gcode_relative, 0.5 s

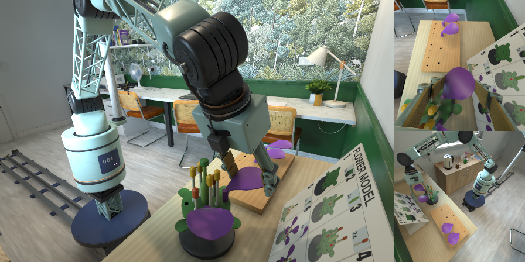R 995 -122 187, 8 43 -90, 98 -18 0, 91. Camera 1133 -546 493, -53 76 -37, 83 56 -4

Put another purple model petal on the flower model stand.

G91 G1 X0.1 Y0.0 Z-4.4 A0.0 B0.0 C0.0 S105.6
